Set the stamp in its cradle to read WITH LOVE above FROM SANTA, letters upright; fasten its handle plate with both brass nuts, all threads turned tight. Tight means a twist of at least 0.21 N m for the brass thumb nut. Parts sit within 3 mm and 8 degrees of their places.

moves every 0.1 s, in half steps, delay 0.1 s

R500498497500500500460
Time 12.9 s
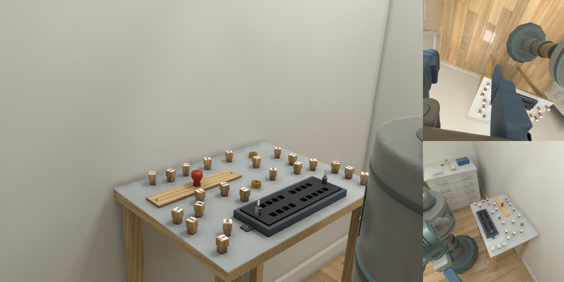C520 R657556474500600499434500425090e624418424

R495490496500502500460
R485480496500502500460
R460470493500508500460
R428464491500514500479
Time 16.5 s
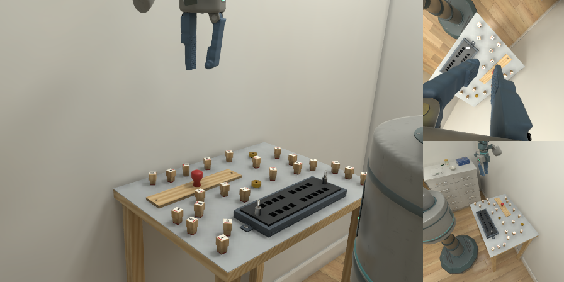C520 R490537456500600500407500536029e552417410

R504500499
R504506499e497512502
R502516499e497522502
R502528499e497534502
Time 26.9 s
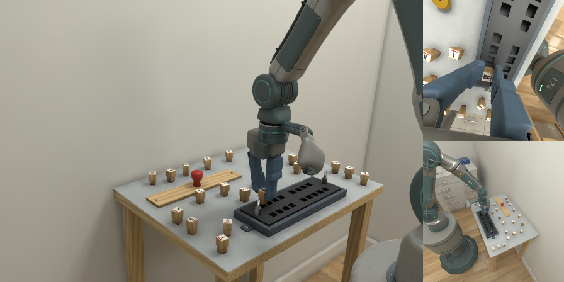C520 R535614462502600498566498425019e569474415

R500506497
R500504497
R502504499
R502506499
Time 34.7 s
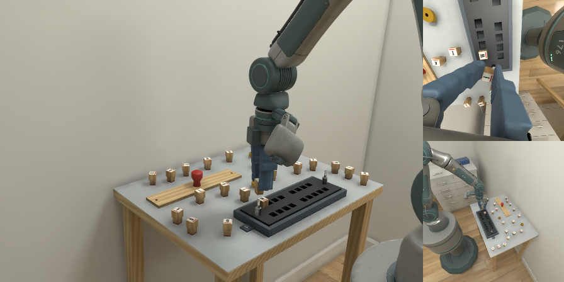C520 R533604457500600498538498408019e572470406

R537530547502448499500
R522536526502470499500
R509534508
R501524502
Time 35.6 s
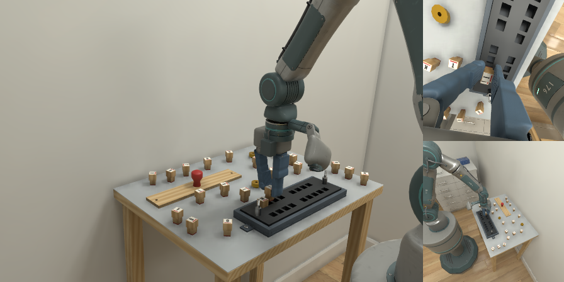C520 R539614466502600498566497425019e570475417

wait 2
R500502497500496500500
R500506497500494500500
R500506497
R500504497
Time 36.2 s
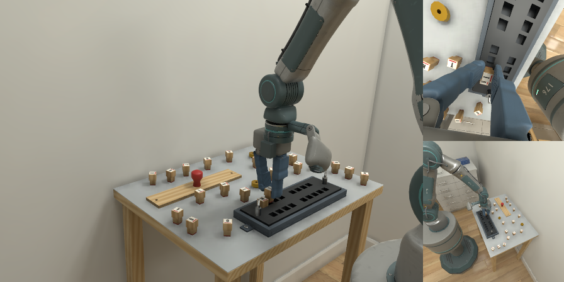C520 R539615466502600498568497427019e570475417

R500504497
R502508499
R500510500
R500510500
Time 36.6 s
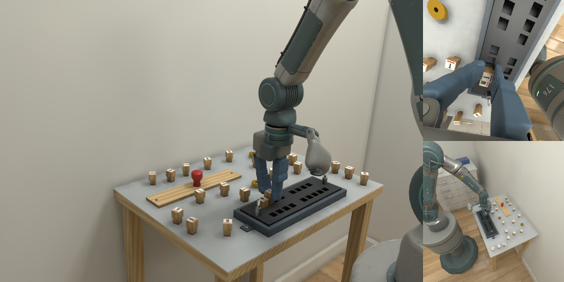C520 R539616465502600498568497427019e569476418

R500504497
hold
hold
hold
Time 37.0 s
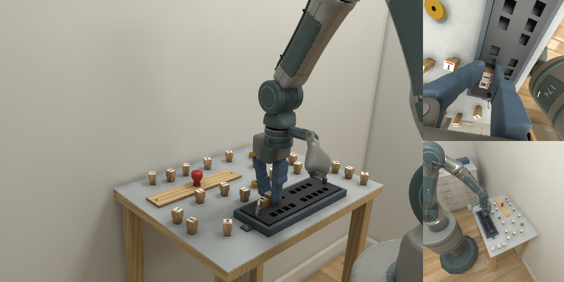C520 R539618465502600498568497427019e568476419

R502504499
R502508499
R500508497
R499502498500500500510
R500498497500500500505
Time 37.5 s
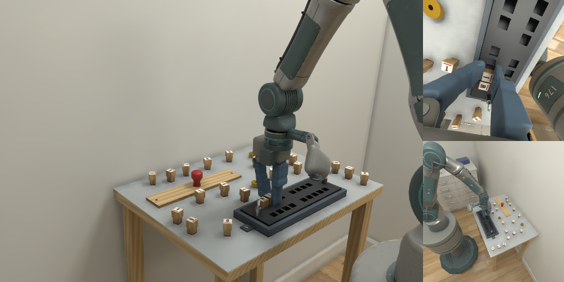C520 R539619465502600498568497427019e568477420

hold
R502498499
hold
hold
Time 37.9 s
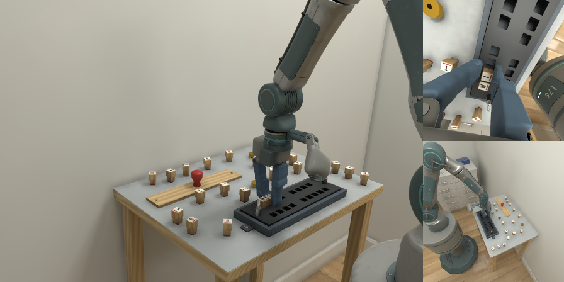C520 R539619465502600498568497427024e568477421

hold
R500496497
R502492496
R502480496
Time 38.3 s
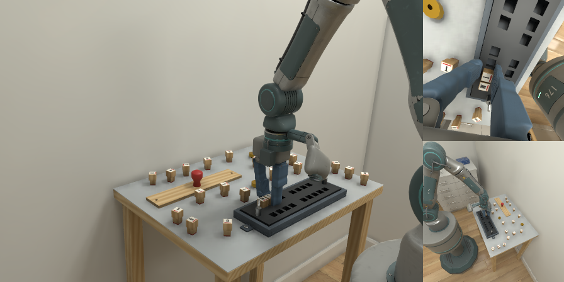C520 R539619465502600498568497427024e568477421

R500468497501502502505
R496458501501512502500
R489454506500528500500
R477460512500552500500
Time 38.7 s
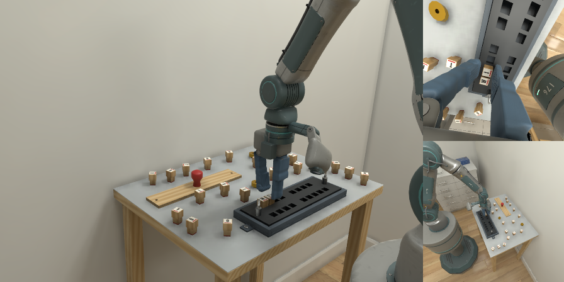C520 R539614465502600498566498425029e570475417

R467472519500576500500
R461482524502592499500
R457488527503600500500
R456494525501604502500
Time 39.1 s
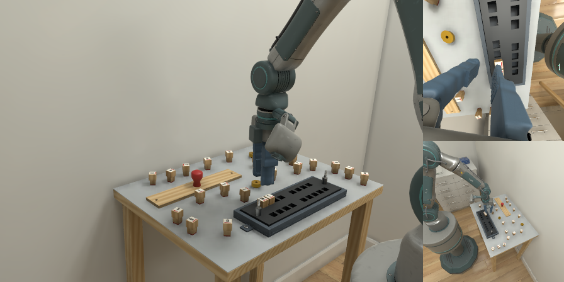C520 R533608470501600498521498402029e569475416

R457498527501604502500
R459504525503596500500
R464508522503588500500
R470516517501572502500
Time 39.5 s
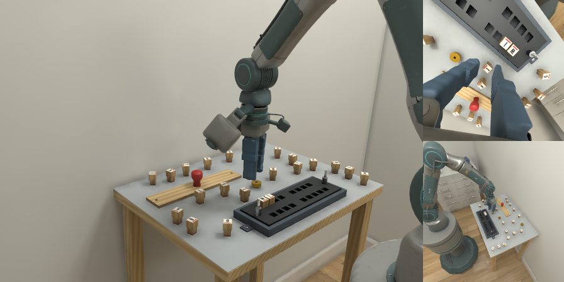C520 R524608475501600499450500413029e564478420

R478520514501554502500
R488522507500530500500
R497518500
R500510497501502502500
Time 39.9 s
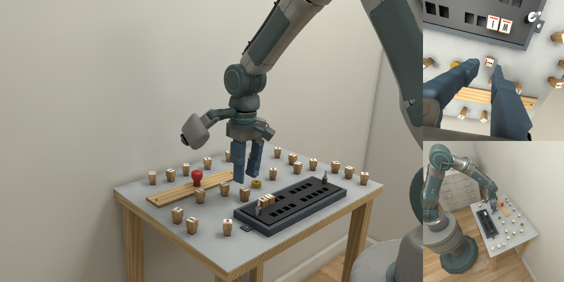C520 R519612479501600499419500441029e560481424

R500502497
hold
hold
R502498499
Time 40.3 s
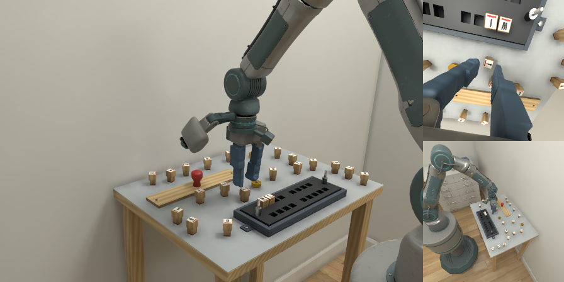C520 R519614478500600500419500441029e560482425

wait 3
R500510497500498500500
R502522499
R503530500
R503530500
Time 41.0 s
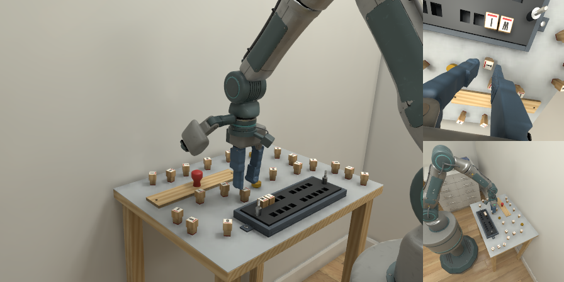C520 R519616478500600500419500441029e559483426

R504524499
R504514499
hold
R503500500
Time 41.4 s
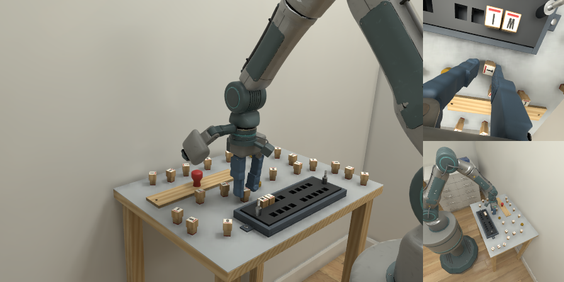C520 R519621479500600500420500441029e557485429

R502498499502500499471
hold
hold
hold
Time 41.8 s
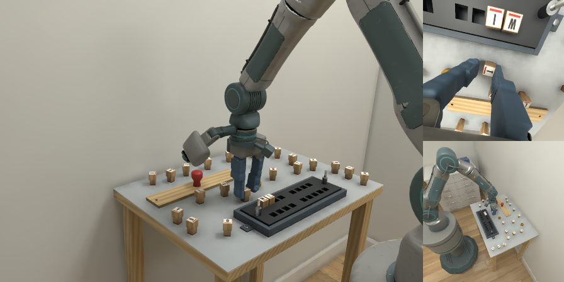C520 R520622479501600500420501441029e557485429

hold
hold
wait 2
R500484500
R502466499
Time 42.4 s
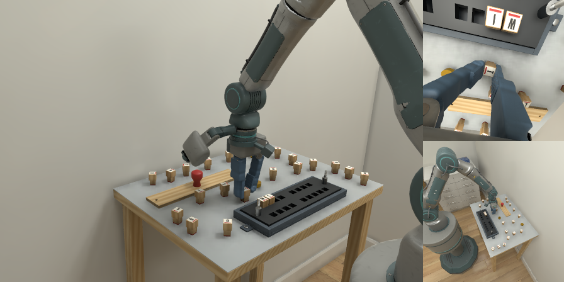C520 R520622479501600500420501441019e557485429

R503444498500504500500
R506434495498512501500
R518442491498536501500
R532458489498562501500
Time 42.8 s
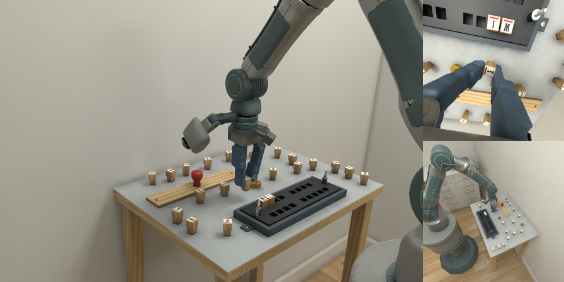C520 R520612479500600500417500444019e561481424

R545474487500586500500
R551482485500600500500
R552492484501606502500
R551496482501604502500
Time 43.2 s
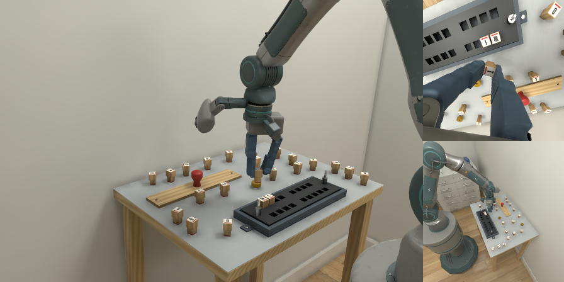C520 R528606476499600500400499498019e568476419

R546504485500594500500
R540510487500580500500
R528522491500558500500
R518530491502536499500
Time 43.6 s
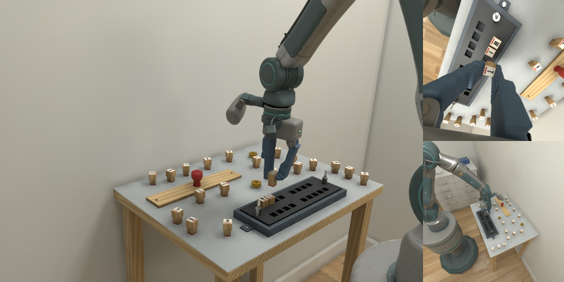C520 R538607474498600501422498562019e573474416

R508530494502518499500
R503522498
R502512499
R500504497
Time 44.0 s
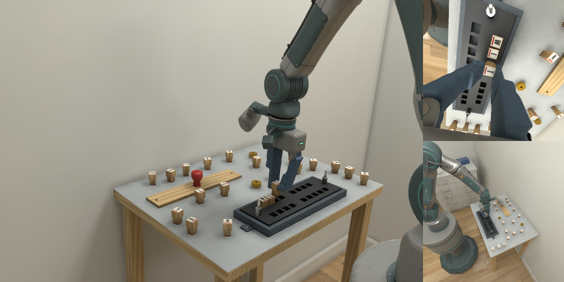C520 R540613473499600502434497575019e572475419

R500498497
hold
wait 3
R498502497
R498504497
